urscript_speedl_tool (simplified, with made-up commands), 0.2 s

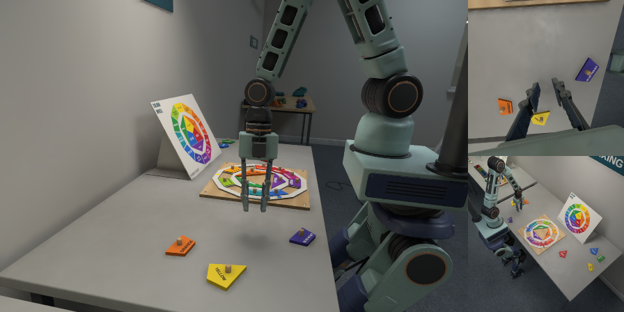R 69 342 710, 1 99 -12, 100 0 0, 32. Base. Camera 427, 1 29 96, 100 -4 0

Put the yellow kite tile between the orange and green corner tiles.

speedl(in_tool([-0.249, -0.099, 0.044, 0.00, 0.17, 0.04]), a=5)
rq_move(195)
set_base([0.000, 0.000, 0.00])
